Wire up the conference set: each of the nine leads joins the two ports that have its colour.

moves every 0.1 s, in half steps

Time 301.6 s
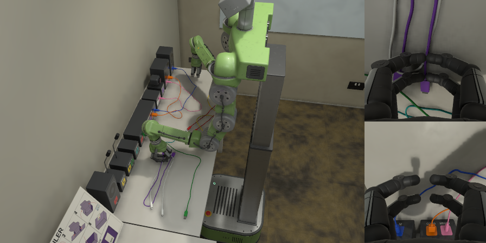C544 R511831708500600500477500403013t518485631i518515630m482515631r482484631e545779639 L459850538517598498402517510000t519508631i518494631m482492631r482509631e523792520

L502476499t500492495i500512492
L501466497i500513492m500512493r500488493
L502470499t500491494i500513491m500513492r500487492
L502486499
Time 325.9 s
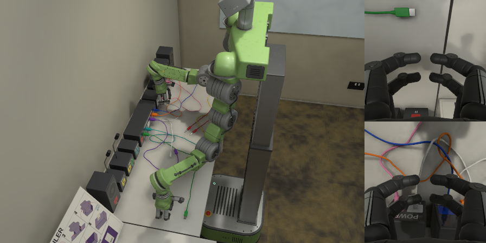C544 R463830637523597497491499400014t518485630i518515630m482515630r482486630e524771621 L468831444500600500477500403013t519515630i518485631m482485630r482515631e519786499

R525492401494452497500
R521500399494446497500
R518502401494444497500
R514500403494442497500
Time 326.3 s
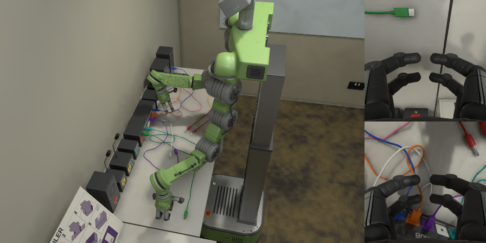C544 R467829615525597503530495405013t518485630i518515630m482515630r482486630e529771613 L468831444500600500477500403013t519515630i518485631m482485630r482515631e519786499

R512500402494440497500
R511498400493440495500
R510498398494440494500
R510498398494442494500
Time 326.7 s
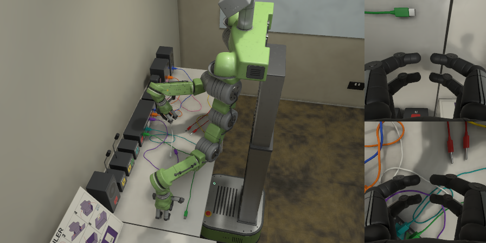C544 R469829594526596511569490428013t518485630i518515630m482515630r482486630e528769605 L468831444500600500477500403013t519515630i518485631m482485630r482515631e519786499

R512500399494446494500
R511500397495448496500e484482454 Le500502500
R511504400495452496500
R509526410498458497500
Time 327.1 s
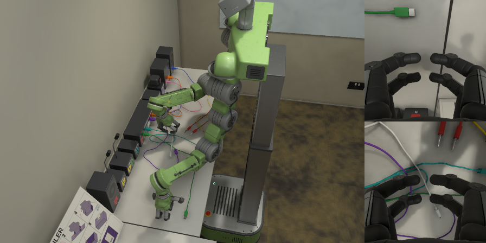C544 R471830571524595519591485461013t518485630i518515630m482515630r482486630e524765595 L468831444500600500477500403013t519515630i518485631m482485630r482515631e519786499

R506550425498468497500
R503558452497482499500
R499554478
R500534496
